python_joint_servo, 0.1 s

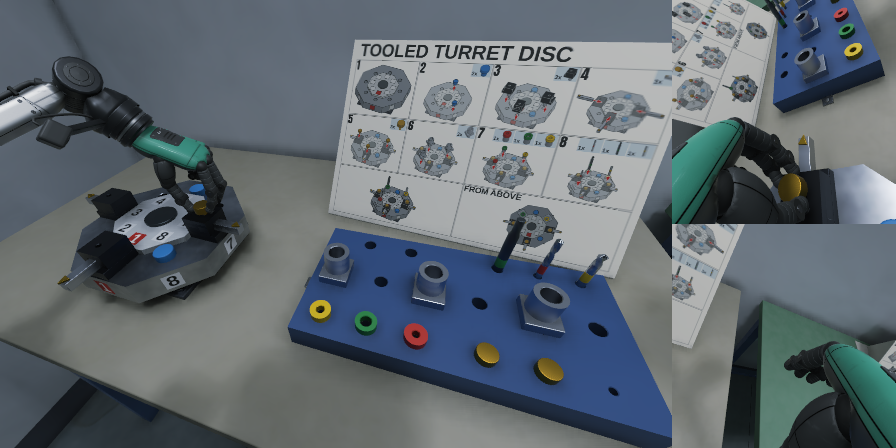R joints 116 87 -56 118 84 -112 48, 372 -401 306, 0 1 -100, 90 -43 0, 96, tips 15 -12 123, 21 106 124, 4 106 125, -13 107 122, -28 104 102. L joints 86 82 -68 91 121 -81 -60, 469 385 97, 0 0 -100, -36 93 0, 18, tips 20 -28 124, 25 -61 125, 5 -59 125, -10 -41 57, -22 -41 52. Torso joints 219. Base. Head 17 32. Camera 153 26 383, 72 25 -65, 29 -96 -5
right.servo_j([2.019, 1.521, -0.974, 2.061, 1.465, -1.961, 0.841])
right.gripper.move(0.096)
right.move_thumb(0.015, -0.012, 0.123)
right.move_index(0.021, 0.106, 0.124)
right.move_middle(0.004, 0.106, 0.125)
right.move_ring(-0.013, 0.107, 0.122)
right.move_little(-0.028, 0.104, 0.102)
left.servo_j([1.503, 1.437, -1.179, 1.595, 2.105, -1.414, -1.052])
left.gripper.move(0.018)
left.move_thumb(0.020, -0.028, 0.124)
left.move_index(0.025, -0.061, 0.125)
left.move_middle(0.005, -0.059, 0.125)
left.move_ring(-0.010, -0.041, 0.057)
left.move_little(-0.022, -0.041, 0.052)
torso.move(0.219)
base.move(0.000, 0.000, 0.000)
head.move(0.300, 0.555)

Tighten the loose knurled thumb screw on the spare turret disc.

right.servo_j([2.019, 1.521, -0.974, 2.061, 1.466, -1.962, 0.841])
left.servo_j([1.507, 1.351, -1.162, 1.485, 2.128, -1.571, -1.253])
left.gripper.move(0.002)
left.move_thumb(0.015, -0.060, 0.111)
left.move_index(0.021, -0.043, 0.118)
left.move_middle(0.005, -0.045, 0.118)
left.move_little(-0.021, -0.042, 0.051)
